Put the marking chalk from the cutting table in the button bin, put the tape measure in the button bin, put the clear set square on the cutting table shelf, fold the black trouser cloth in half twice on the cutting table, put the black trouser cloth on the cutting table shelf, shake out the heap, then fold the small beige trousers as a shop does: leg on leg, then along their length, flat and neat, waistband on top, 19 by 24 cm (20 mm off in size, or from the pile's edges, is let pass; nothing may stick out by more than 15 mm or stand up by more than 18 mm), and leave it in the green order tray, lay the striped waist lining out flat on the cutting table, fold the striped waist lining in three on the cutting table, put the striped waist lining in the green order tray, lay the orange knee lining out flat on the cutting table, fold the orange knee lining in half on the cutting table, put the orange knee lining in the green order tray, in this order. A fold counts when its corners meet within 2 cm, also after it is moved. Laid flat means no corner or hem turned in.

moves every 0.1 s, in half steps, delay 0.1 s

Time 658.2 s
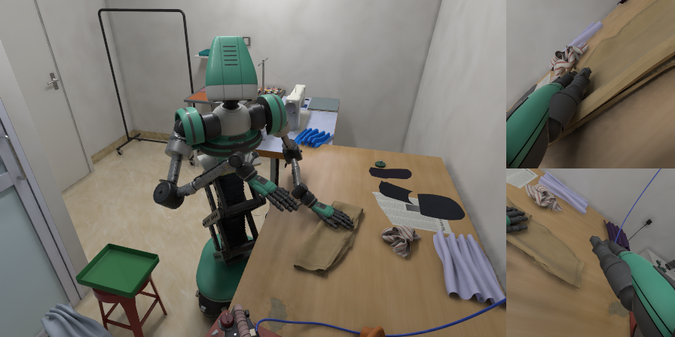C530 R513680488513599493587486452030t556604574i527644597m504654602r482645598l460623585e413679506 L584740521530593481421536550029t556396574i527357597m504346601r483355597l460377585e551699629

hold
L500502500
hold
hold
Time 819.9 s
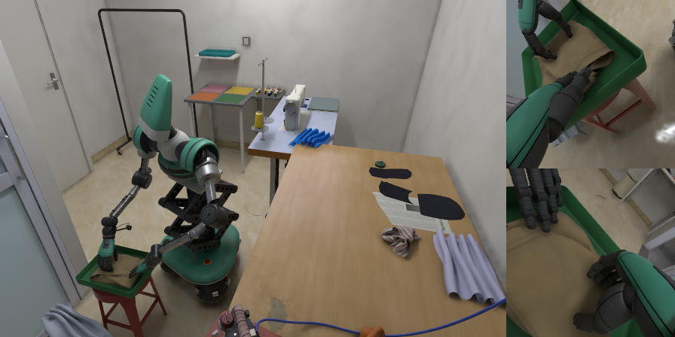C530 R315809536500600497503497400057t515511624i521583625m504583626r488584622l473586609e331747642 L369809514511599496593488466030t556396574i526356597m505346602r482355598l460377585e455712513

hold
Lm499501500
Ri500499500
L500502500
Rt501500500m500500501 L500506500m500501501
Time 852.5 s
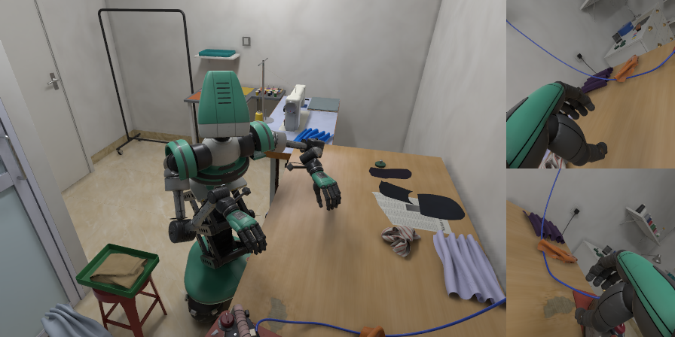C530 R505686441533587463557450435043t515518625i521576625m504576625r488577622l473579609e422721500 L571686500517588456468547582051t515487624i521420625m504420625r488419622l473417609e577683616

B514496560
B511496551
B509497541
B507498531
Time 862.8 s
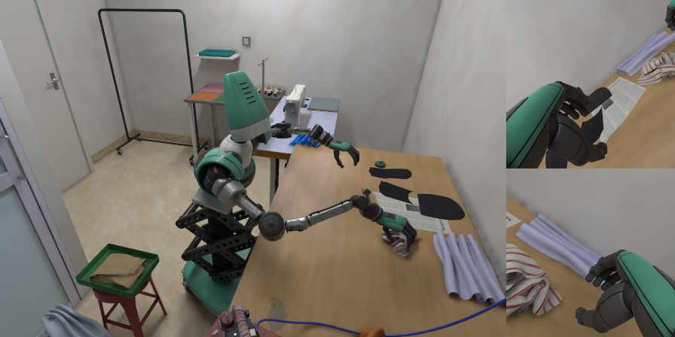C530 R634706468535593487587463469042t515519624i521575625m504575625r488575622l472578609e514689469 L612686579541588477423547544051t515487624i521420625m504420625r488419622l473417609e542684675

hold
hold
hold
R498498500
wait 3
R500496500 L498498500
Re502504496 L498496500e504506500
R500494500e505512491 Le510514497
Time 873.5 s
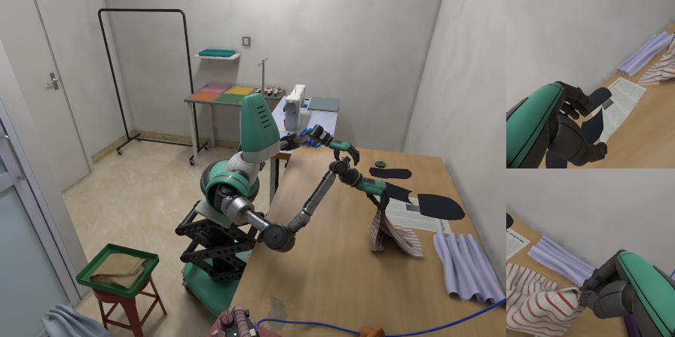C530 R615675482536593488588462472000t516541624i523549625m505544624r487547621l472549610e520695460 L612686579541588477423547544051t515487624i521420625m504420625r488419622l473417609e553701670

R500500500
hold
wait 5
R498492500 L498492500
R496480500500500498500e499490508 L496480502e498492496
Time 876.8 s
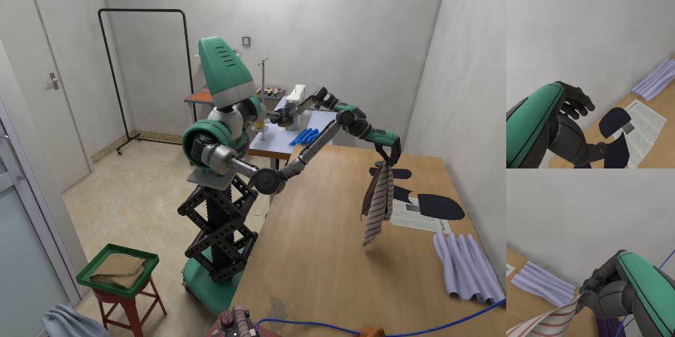C530 R615628482536593489588463472000t516541624i523549625m505544624r487547621l472549610e512647480 L612639579540588477423547544051t515487624i521420625m504420625r488419622l473417609e542658662

hold
hold
B499500500
B491503498
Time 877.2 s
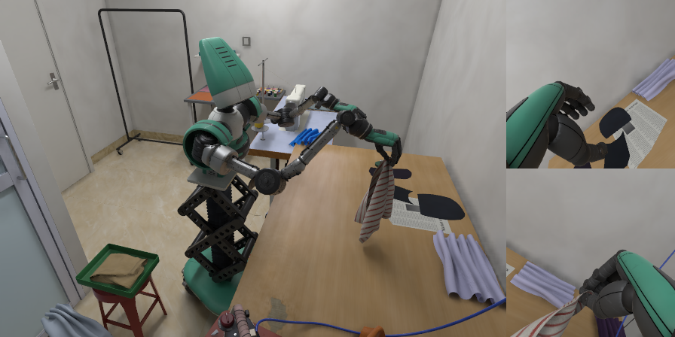C530 R615628482536593488588462472000t516541624i523549625m505544624r487547621l472549610e512647480 L613639579541588477423547544051t515487624i521420625m504420625r488419622l473417609e543658662

B477507496
B462512493
B452515491
B449516490
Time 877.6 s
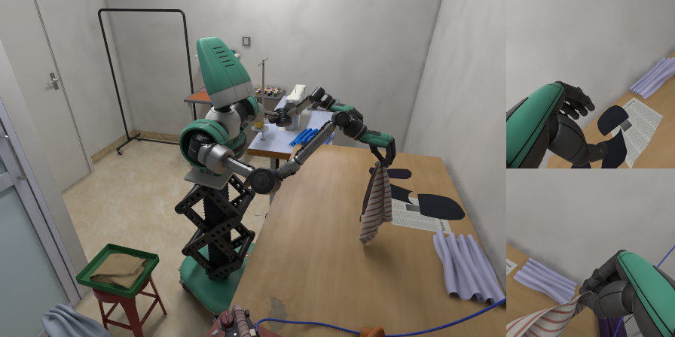C530 R608630484535593489588463471000t516541624i523549625m505544624r487547621l472549610e504647484 L607640581540589477423546545051t515487624i521420625m504420625r488419622l473417609e536658666

B454514491
B465511493
B480506496
hold
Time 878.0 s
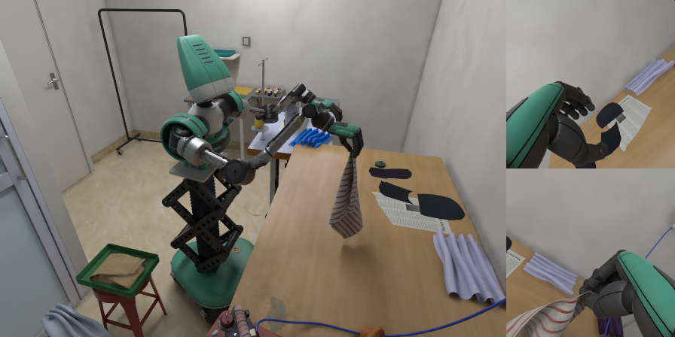C530 R586627494536592487587462469000t516541624i523549625m505544624r487547621l472549610e485647495 L587638591540588475425547547051t515487624i521420625m504420625r488419622l473417609e522658676

hold
hold
hold
hold
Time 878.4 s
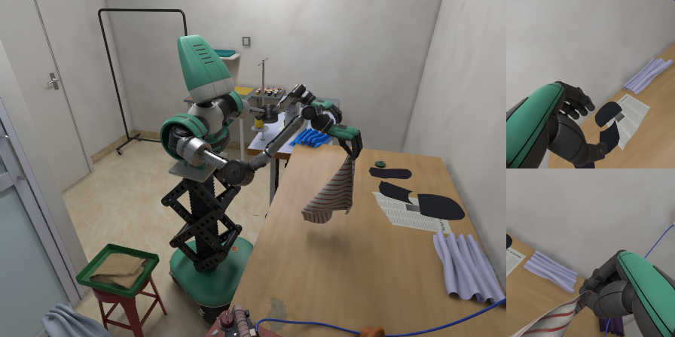C530 R587629493535593487587463468000t516541624i523549625m505544624r487547621l472549610e483647496 L588639590539589475425547547051t515487624i521420625m504420625r488419622l473417609e521658676

hold
hold
hold
hold
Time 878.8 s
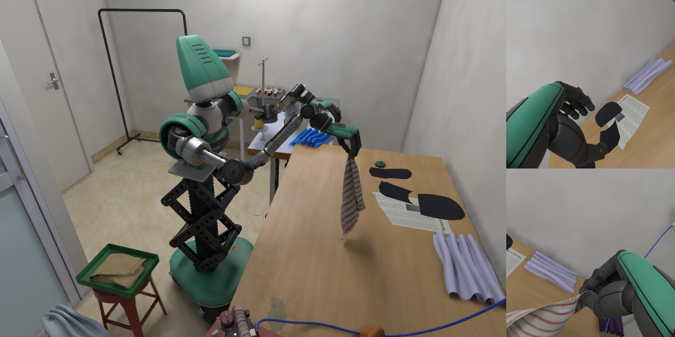C530 R586628494536593487587462468000t516541624i523549625m505544624r487547621l472549610e483647496 L587639591540588475425547547051t515487624i521420625m504420625r488419622l473417609e521658676

hold
hold
hold
hold
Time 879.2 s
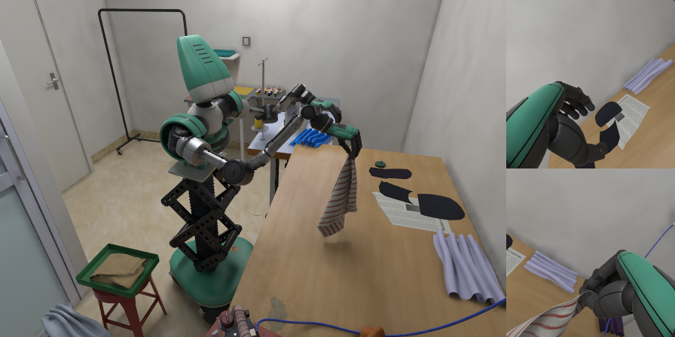C530 R586628494535593487587462468000t516541624i523549625m505544624r487547621l472549610e483647496 L587639591540588475425547547051t515487624i521420625m504420625r488419622l473417609e521658676

hold
hold
hold
hold
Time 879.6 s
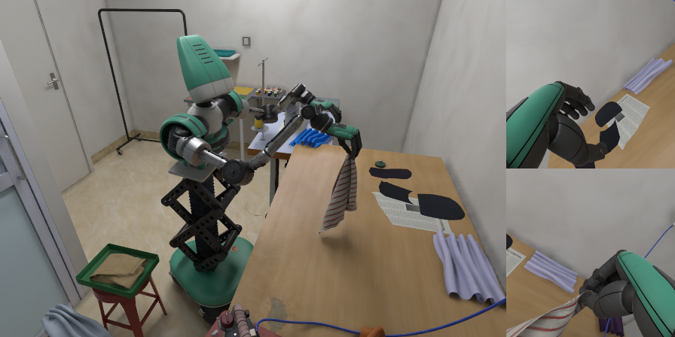C530 R586628494535593487587462468000t516541624i523549625m505544624r487547621l472549610e483647496 L587639591540588475425547547051t515487624i521420625m504420625r488419622l473417609e521658676

hold
hold
L495510494498504498500t500504500i500496500m500495500r500496500l500496500
L489520487496508496500t500505500i500495500m500494500r500495500l500497500
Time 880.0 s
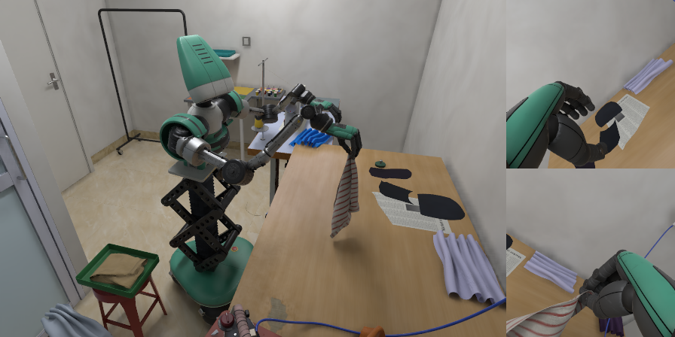C530 R586628494535593487587462468000t516541624i523549625m505544624r487547621l472549610e483647496 L587639591540588475425547547051t515487624i521420625m504420625r488419622l473417609e521658676

L484532482495512494500l500497500
L479540476493516493500l500498500
L477546472493518493500
L477546470493518491500
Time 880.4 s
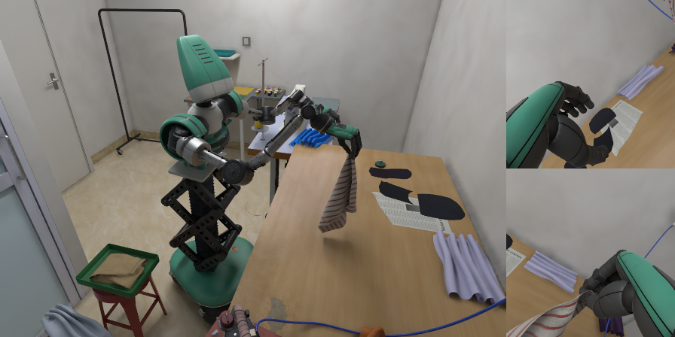C530 R586628494535593487587462468000t516541624i523549625m505544624r487547621l472549610e483647496 L584645587541586469431551551061t515491624i521415625m504415625r488414622l473412609e517662679

L477546470491518491500
L477546472491518493500
L477546472493518493500
L479546472493516493500
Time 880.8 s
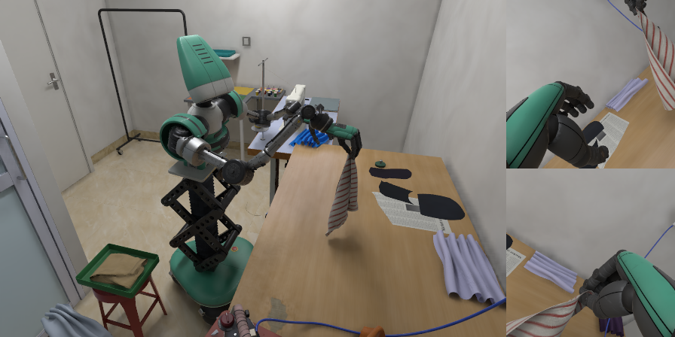C530 R586628494535593487587462468000t516541624i523549625m505544624r487547621l472549610e483647496 L580655580541581458442558557062t515491624i521415625m504414625r488414622l473412609e511668682

L479546472491516493500
L479544472491518493500
L482536478493514493500
L486526485495510494500
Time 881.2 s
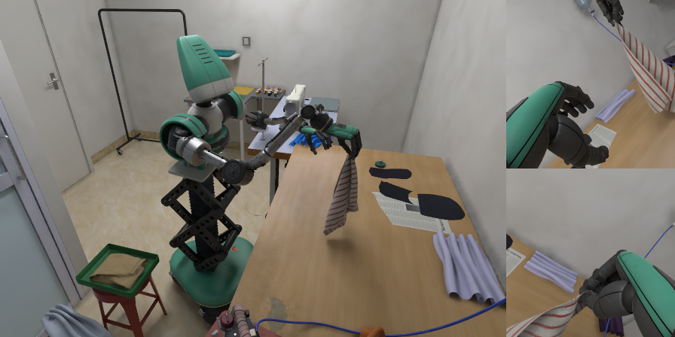C530 R586628494535593487587462468000t516541624i523549625m505544624r487547621l472549610e483647496 L575665573539576449453565560062t515491624i521415625m504414625r488414622l473412609e507672683

L493512491
hold
hold
hold
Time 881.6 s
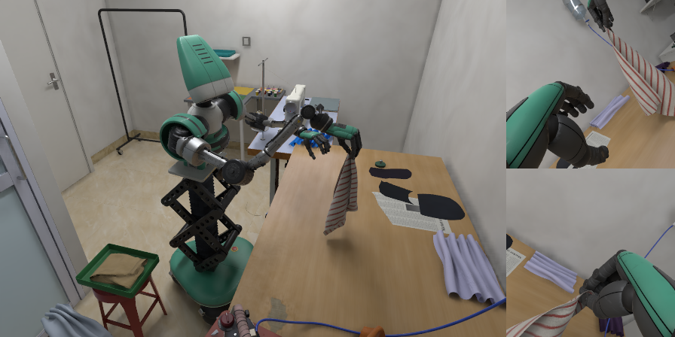C530 R586628494535593487587462468000t516541624i523549625m505544624r487547621l472549610e483647496 L573668571539574445457567561062t515491624i521415625m504414625r488414622l473412609e506673683

hold
hold
hold
hold
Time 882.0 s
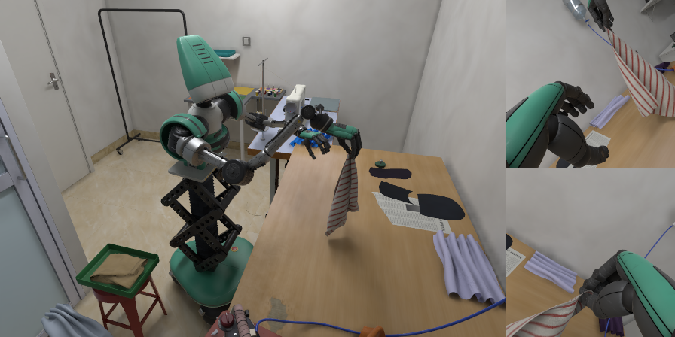C530 R586628494535593487587462468000t516541624i523549625m505544624r487547621l472549610e483647496 L573668571539574446457567561062t515491624i521415625m504414625r488414622l473412609e506673683

hold
hold
hold
hold
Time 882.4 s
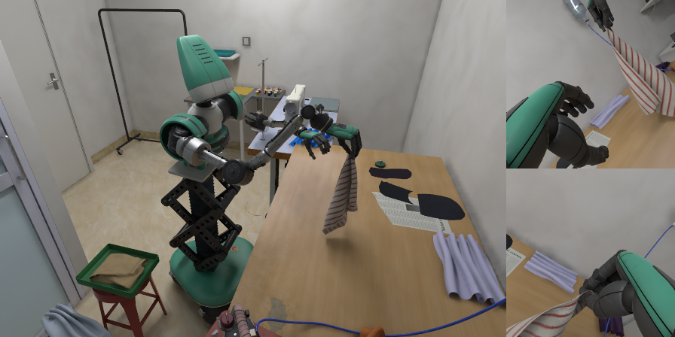C530 R586628494535593487587462468000t516541624i523549625m505544624r487547621l472549610e483647496 L573668571539574446457567561062t515491624i521415625m504414625r488414622l473412609e506673683

hold
hold
hold
hold
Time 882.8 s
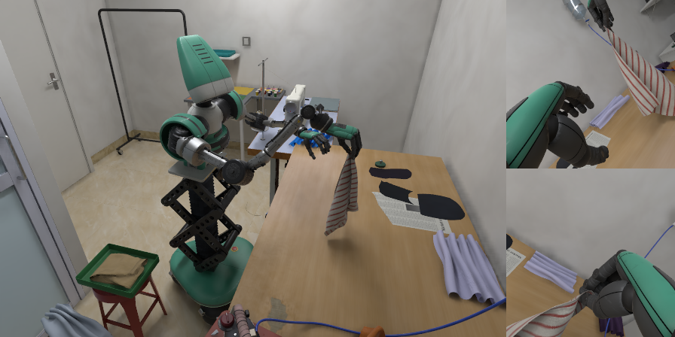C530 R586628494535593487587462468000t516541624i523549625m505544624r487547621l472549610e483647496 L573668571539574446457567561062t515491624i521415625m504414625r488414622l473412609e506673683

hold
hold
hold
hold
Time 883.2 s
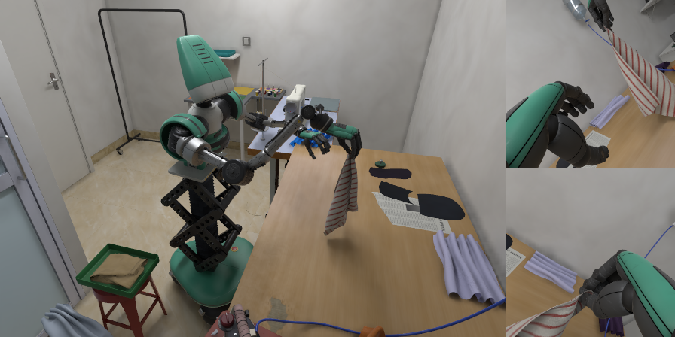C530 R586628494535593487587462468000t516541624i523549625m505544624r487547621l472549610e483647496 L573668571539574446457567561062t515491624i521415625m504414625r488414622l473412609e506673683

hold
hold
hold
hold
